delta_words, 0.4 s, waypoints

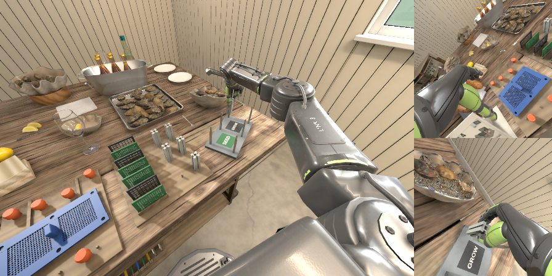R 125 427 697, 0 100 -6, 45 5 89, 21, tips 15 29 124, 24 64 125, 6 64 125, -10 43 56, -22 42 51. L -514 223 47, 0 100 1, 42 1 -91, 96, tips 15 12 123, 21 -106 124, 4 -106 125, -13 -107 122, -28 -104 102. Base. Camera 546, 0 71 71, 100 0 0

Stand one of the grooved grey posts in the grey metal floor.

R left 2 down 30 tipaway 0 close 15t501517495i499490497m500491497r500499500l501499500 L right 0 B500500500
